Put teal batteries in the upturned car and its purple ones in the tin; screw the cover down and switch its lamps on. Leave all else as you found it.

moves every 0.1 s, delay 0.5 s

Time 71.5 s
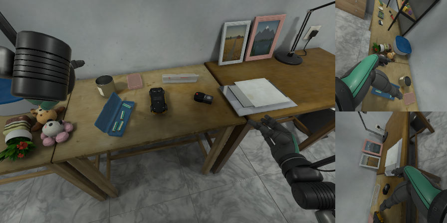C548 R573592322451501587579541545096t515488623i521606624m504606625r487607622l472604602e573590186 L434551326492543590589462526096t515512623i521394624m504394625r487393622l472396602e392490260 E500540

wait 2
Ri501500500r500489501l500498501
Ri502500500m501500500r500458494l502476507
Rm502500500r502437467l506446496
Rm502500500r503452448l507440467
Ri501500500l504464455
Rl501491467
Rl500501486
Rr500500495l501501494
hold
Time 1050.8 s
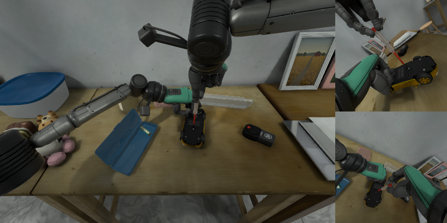C542 R518557331499600503527497596003t515539625i524556625m506557625r490543556l478542551e586498269 L522591344547588501412547499000t521456580i517450625m506456574r490460566l478462560e420560287 E505525

R501499502500451500500e501538512
R501500501500451500500e492544520 Li499497500
R501502501499450500500 Li499496500
R501501501500449500500
R500500501500453500500
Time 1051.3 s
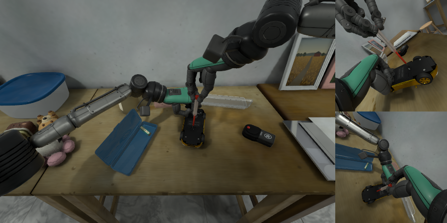C542 R518558331498600502435497576003t515539624i524556625m506557625r490543556l478542551e603511261 L522591345547588501412547499000t521456580i517450625m506456574r490460566l478462560e420560287 E505525

R500500500500460500500
R500500500499470500500
R500501500499478499500
R500500500500488499500e488496506
R499500500500495500500
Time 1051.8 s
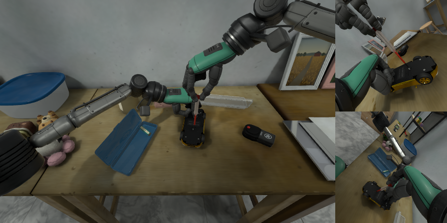C542 R519558331497600501400497501003t515539624i524556625m506557625r490543556l478542551e598526270 L522591344547588501412547499000t521456580i517450625m506456574r490460566l478462560e420560287 E505525

R500499500
hold
hold
hold
R500500501
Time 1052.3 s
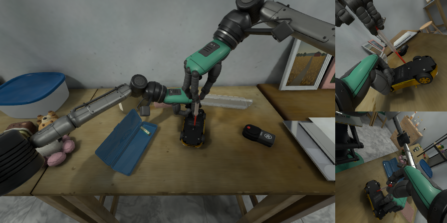C542 R519558331498600500408498461003t515539624i524556625m506557625r490543556l478542551e587528277 L522591345547588501412547499000t521456580i517450625m506456574r490460566l478462560e420560287 E505525

hold
R499500501
hold
hold
hold
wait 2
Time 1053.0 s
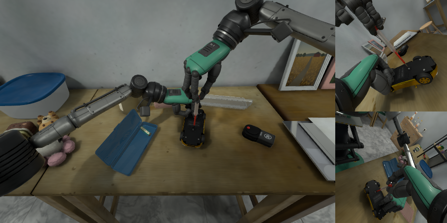C542 R519558331497600500408497461003t515539624i524556625m506557625r490543556l478542551e587528278 L522591345547588501412547499000t521456580i517450625m506456574r490460566l478462560e420560287 E505525

R500501500
hold
hold
R501501500
hold
R500502500
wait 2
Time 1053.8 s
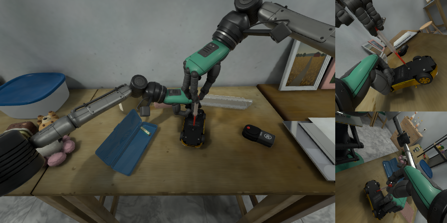C542 R519558332497600500408497461003t515539624i524556625m506557625r490543556l478542551e586528278 L522591345547588501412547499000t521456580i517450625m506456574r490460566l478462560e420560287 E505525

hold
R497502500500500497500
R494502500500499495500
R493502500500496495500
R495502500500493496500t501510497m500495498
R498502500500496498500
R501501500500501500500
R510501501500503506500
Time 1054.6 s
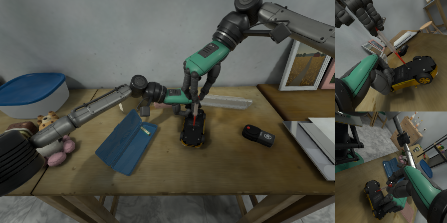C542 R519558332498600500408498461002t515539624i524556625m506557625r490543556l478542551e586528278 L522591345547588501412547499000t521456580i517450625m506456574r490460566l478462560e420560287 E505525

R517501501499502512500
R515502501499499510500
hold
R500501500500504501500
R499501500499510500500
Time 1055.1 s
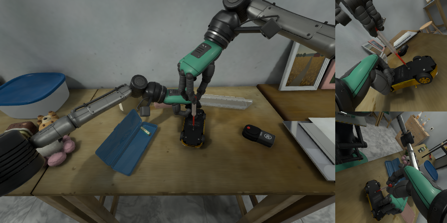C542 R517559331503600500410503456003t515539624i524556625m506557625r490543556l478542551e583527280 L522591345547588501412547499000t521456580i517449625m506456574r490460566l478462560e420560287 E505525

hold
R499501500500502499500
R491501500501499493500e491490505
R483501499501499488500e482485509
R485501499500501490500
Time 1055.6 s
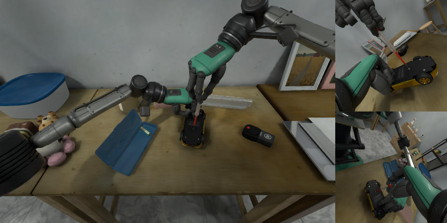C542 R521559332492600499409492459003t515538625i524556625m506557625r490543556l478542551e588530277 L522591345547588501412547499000t521456580i517450625m506456574r490460566l478462560e420560287 E505525

hold
R500501500500499499500
R501501500500495500500 Li500497500
R504501501500496503500
R508501501500498506500
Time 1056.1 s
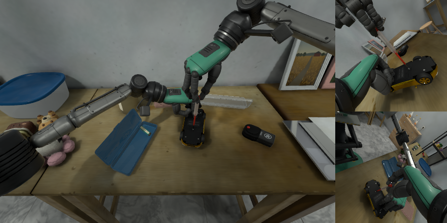C542 R518558331500600500407500464003t514538625i524556625m506557625r490543556l478542551e587527278 L522591345547588501412547499000t521456580i517450625m506456574r490460566l478462560e420560287 E505525

R508501501500500505500
R504501500 Li499497500
Li499497500
hold
hold
